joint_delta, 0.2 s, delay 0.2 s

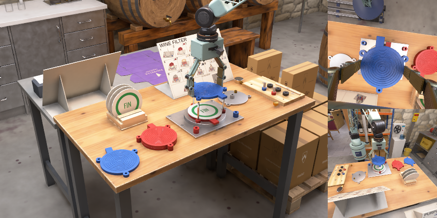R joints -24 32 96 0 52 25, 743 321 135, 0 0 -100, 1 100 0, 155. Torso joints 40. Camera -432 1356 899, 72 -49 -48, -57 -82 -2

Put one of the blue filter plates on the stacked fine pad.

R500504505501490498485
